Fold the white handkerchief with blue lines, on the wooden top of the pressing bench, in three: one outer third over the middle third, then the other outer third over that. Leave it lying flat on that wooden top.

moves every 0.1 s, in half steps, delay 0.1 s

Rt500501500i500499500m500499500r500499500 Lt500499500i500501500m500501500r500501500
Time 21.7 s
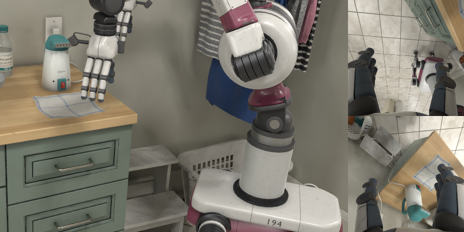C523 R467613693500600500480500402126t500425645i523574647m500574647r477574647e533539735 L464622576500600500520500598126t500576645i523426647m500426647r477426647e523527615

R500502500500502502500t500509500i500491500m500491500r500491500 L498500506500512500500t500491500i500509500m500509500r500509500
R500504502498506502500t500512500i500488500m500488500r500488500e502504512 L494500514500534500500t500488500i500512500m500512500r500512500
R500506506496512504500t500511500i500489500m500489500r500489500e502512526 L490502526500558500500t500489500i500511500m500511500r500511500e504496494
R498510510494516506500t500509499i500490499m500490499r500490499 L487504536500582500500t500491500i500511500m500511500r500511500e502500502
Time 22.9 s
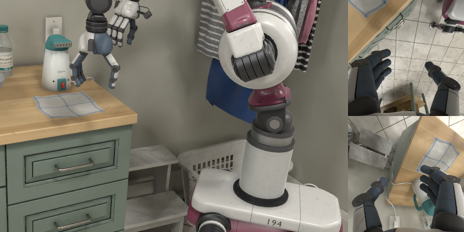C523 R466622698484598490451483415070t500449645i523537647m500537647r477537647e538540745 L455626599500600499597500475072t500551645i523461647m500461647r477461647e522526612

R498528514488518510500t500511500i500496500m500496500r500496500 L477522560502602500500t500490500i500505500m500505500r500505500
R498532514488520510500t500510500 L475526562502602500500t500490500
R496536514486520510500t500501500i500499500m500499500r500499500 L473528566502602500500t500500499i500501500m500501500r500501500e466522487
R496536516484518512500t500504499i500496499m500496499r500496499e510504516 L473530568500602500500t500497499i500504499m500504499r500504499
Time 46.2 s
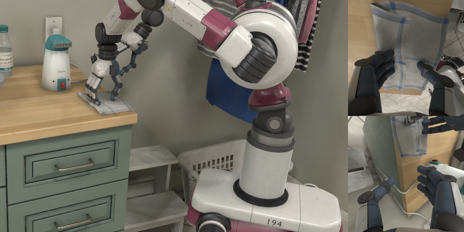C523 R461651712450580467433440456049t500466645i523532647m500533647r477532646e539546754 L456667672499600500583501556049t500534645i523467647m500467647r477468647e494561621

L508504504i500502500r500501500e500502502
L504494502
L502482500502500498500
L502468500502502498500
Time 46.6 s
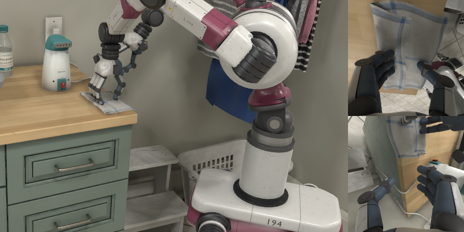C523 R461651712450580467433440456049t500466645i523532647m500533647r477532646e539546754 L458667673499600499582501557048t500534645i523468647m500468647r477468647e495560622

L504462498500508500500i500499500r500499500
L508470498498532502500i500499500
R500502498 L514484496498556502500
L520492492496570502500
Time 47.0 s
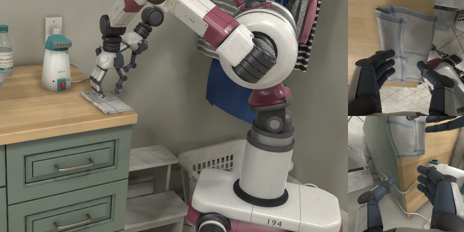C523 R461651712450580467433440456049t500466645i523532647m500533647r477532646e539546754 L459660673499600499587501549048t500534645i523468647m500468647r477468647e496555620

R500502496 L522494492494576502500e496494480
R500502498 L522496494494582502500e494496476
R500504496 L522498492494584502500e494498482
L522498492492586502500e496496480
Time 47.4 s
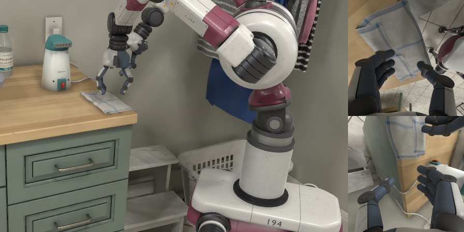C523 R461651711450580467433440456049t500466645i523532647m500533647r477532646e539545753 L464658671496600497600504495048t500534645i523468647m500468647r477468647e496554615

R500502496 L524498492490588502500e496498482
R500504496 L526500492488592502500e496500486
R500504494 L526500490486596502500e498498490
R502506494 L528502490482598500500e500498496
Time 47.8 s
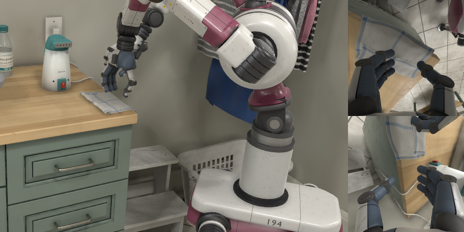C523 R461651710450580467433440456049t500466645i523532647m500533647r477532646e538545752 L468658669491599495576503435048t500534645i523468647m500468647r477468647e495553612

R500506492 L528502492480600502500e500500500
R500510484 L528502492476600502500e502500506
R502514478 L530504490472598502500e508494514
R502518474 L528506492466596505500e512494526
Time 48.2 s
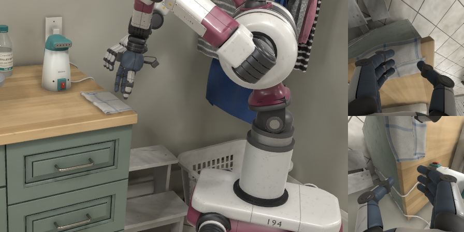C523 R461653708450580467433440456049t500466645i523532647m500533647r477532646e536545750 L474658667483598489514492401048t500534645i523467647m500468647r477468647e495552611

R502518470 L528508492464594505500
R501518466 L526508492460590503500
R501520466 L526510492458582503500
R502518472 L522510496464564503500e515506540
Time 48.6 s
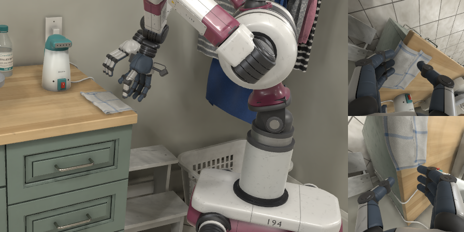C523 R462656703450580467433440456049t500466645i523532647m500533647r477532646e531545742 L479659665472594482456470415048t500534645i523467647m500468647r477468647e498551618

R502512480 L514508498474546500500e510504526
R500506488 L508504498486524500500e504502512
L504500498e502500504
Le500502502
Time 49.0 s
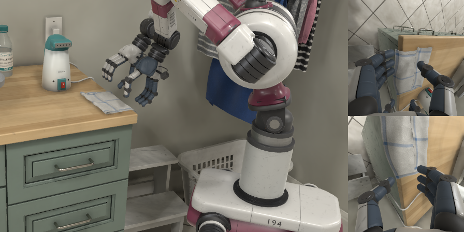C523 R462659697450580467433440456049t500466645i523532647m500533647r477532646e528545736 L483660664461588475426453451048t500534645i523467647m500468647r477468647e501551624

hold
hold
hold
R500502500
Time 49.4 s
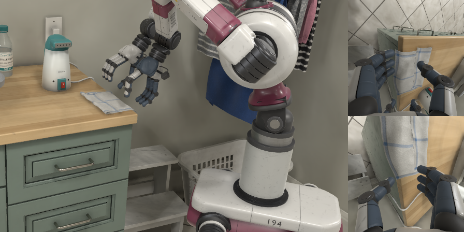C523 R462659697450580467433440456049t500466645i523532647m500533647r477532646e528545736 L483661664460588474426453451048t500534645i523467647m500468647r477468647e501552624

R500500500 L500500500
R500500500 L500500500
hold
hold
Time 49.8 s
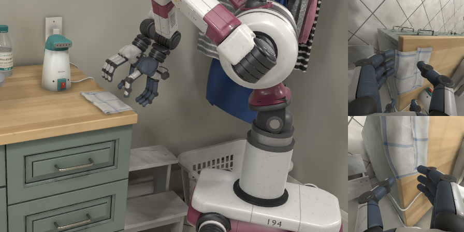C523 R462659697450580467433440456049t500466645i523532647m500533647r477532646e528545736 L483661664461588474426453451048t500534645i523467647m500468647r477468647e501552624

hold
L500500500
R500510500t500492500i500509500m500508500r500509500 L500510500t500509500i500492500m500492500r500492500
R498526500t500489500i500511500m500510500r500511500 L498526500t500511500i500490500m500489500r500489500
R496540498t500490500e476528500 L496538498i500491500
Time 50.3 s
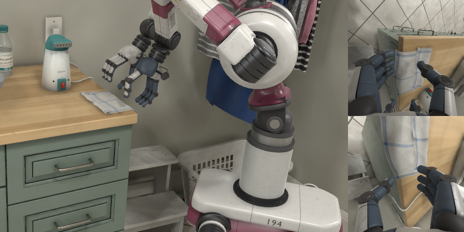C523 R462660697450580467433440456051t500465645i523533647m500534647r477533647e527545736 L483661664461588474426453451050t500535645i523466647m500467647r477467647e501552625

R492546496e472540500 L492544494
R486542492e474536498 L486540490
R480528486e478528490 L478528486
R480518482m500501500e482520486 L478518482
